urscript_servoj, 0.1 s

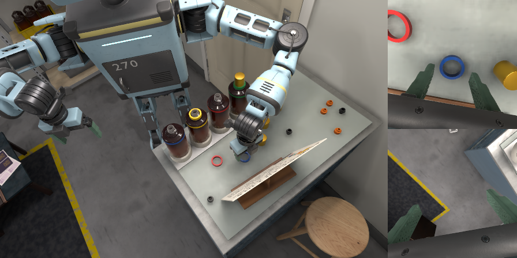R joints 124 47 -99 118 -72 90 -110, 379 -197 287, 0 0 -100, 0 100 0, 110. L joints 89 60 -98 103 80 -74 69, 431 338 49, 0 0 -100, -41 91 0, 59. Torso joints 506. Base. Camera 811 207 910, -53 -5 -85, 13 98 -14
servoj([2.1644, 0.8201, -1.7207, 2.0534, -1.2532, 1.5786, -1.9263]) # right
rq_move(0) # right
servoj([1.5538, 1.0494, -1.7056, 1.8054, 1.3950, -1.2952, 1.2045]) # left
rq_move(118) # left
set_torso([0.506])
set_base([0.000, 0.000, 0.0000])

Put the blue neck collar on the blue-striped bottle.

servoj([1.5394, 1.0418, -1.7083, 1.7960, 1.3848, -1.2814, 1.2066]) # left
set_base([0.000, 0.000, 0.0001])
